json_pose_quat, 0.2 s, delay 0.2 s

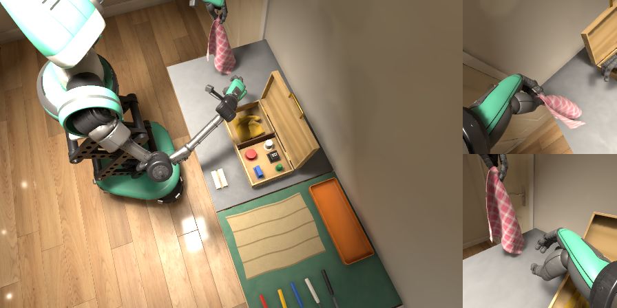R 570 -109 146, -3 66 -75, 87 38 30, 32, tips 15 23 124, 24 70 125, 6 71 125, -10 40 66, -21 39 59. L 590 97 314, 1 -1 -100, -99 15 -1, 0, tips 16 -53 122, 25 -64 125, 5 -55 123, -10 -43 56, -22 -42 51. Base. Camera 311 -826 1230, 13 35 -93, 94 -34 0
{"right": {"position": [0.570, -0.109, 0.146], "rotation": [0.190, -0.469, -0.810, -0.296], "gripper": 0.032, "thumb": [0.015, 0.023, 0.124], "index": [0.024, 0.070, 0.125], "middle": [0.006, 0.071, 0.125], "ring": [-0.010, 0.040, 0.066], "little": [-0.021, 0.039, 0.059]}, "left": {"position": [0.590, 0.097, 0.314], "rotation": [0.002, -0.651, 0.759, -0.007], "gripper": 0.000, "thumb": [0.016, -0.053, 0.122], "index": [0.025, -0.064, 0.125], "middle": [0.005, -0.055, 0.123], "ring": [-0.010, -0.043, 0.056], "little": [-0.022, -0.042, 0.051]}, "base": [0.000, 0.000, 0.000]}

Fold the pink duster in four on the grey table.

{"right": {"position": [0.560, -0.081, 0.157], "rotation": [0.264, -0.570, -0.715, -0.309]}, "left": {"position": [0.582, 0.098, 0.334], "rotation": [-0.001, -0.641, 0.767, -0.003], "thumb": [0.020, -0.080, 0.107], "index": [0.021, -0.047, 0.119], "middle": [0.005, -0.044, 0.117], "ring": [-0.010, -0.042, 0.056], "little": [-0.021, -0.041, 0.051]}}
